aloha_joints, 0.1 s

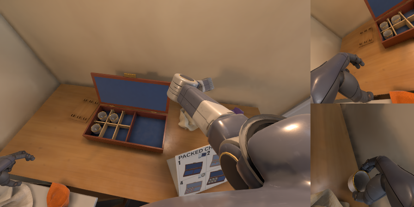R joints 6 70 114 51 -45 -61 -104, 575 -402 865, 0 0 -100, 94 35 0, 49, tips 15 13 124, 24 78 125, 7 77 125, -10 42 56, -22 42 51. L joints 107 97 -120 104 112 -25 -34, 346 452 1002, 0 0 -100, -98 20 0, 72, tips 15 -3 124, 24 -90 126, 7 -91 125, -10 -40 66, -21 -39 59. Torso joints 700. Base. Head -19 53. Camera 104 -23 1552, 57 -20 -80, -32 -95 0
[1.865, 1.685, -2.102, 1.817, 1.956, -0.432, -0.592, 0.75, 0.015, -0.003, 0.124, 0.024, -0.090, 0.126, 0.007, -0.091, 0.125, -0.010, -0.040, 0.066, -0.021, -0.039, 0.059, 0.098, 1.224, 1.990, 0.893, -0.789, -1.069, -1.817, 0.51, 0.015, 0.013, 0.124, 0.024, 0.078, 0.125, 0.007, 0.077, 0.125, -0.010, 0.042, 0.056, -0.022, 0.042, 0.051, 0.700, 0.000, 0.000, 0.000, -0.330, 0.927]

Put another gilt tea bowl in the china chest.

[1.866, 1.685, -2.101, 1.817, 1.957, -0.433, -0.592, 0.75, 0.015, -0.003, 0.124, 0.024, -0.089, 0.125, 0.006, -0.091, 0.125, -0.010, -0.040, 0.066, -0.021, -0.039, 0.059, 0.045, 1.277, 1.996, 1.033, -0.790, -1.140, -1.855, 0.36, 0.016, 0.028, 0.123, 0.023, 0.071, 0.124, 0.006, 0.068, 0.123, -0.010, 0.042, 0.057, -0.021, 0.041, 0.051, 0.700, 0.000, 0.000, 0.000, -0.330, 0.927]
